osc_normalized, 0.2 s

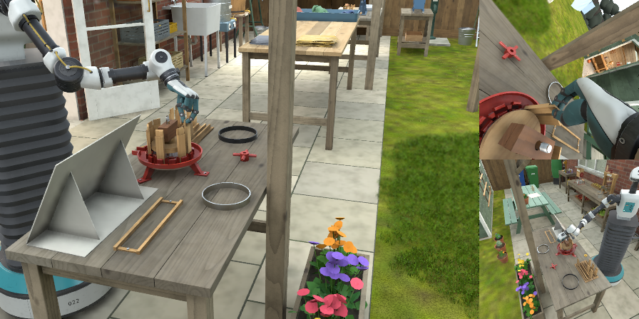R 417 -645 966, -23 -23 -95, 65 -76 3, 2, tips 15 37 124, 24 54 125, 6 54 126, -10 41 58, -22 41 52. Base. Camera -299 -2093 1509, 50 77 -40, 84 -55 -1

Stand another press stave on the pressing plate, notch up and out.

[-0.003, -0.001, -0.069, 0.000, 0.000, 0.000, 1.00, 0.000, 0.000, 0.000, 0.000, 0.000, 0.000, 0.000, 0.000, 0.000, 0.000, 0.000, 0.000, 0.000, 0.000, 0.000, 0.000, 0.000, 0.000]
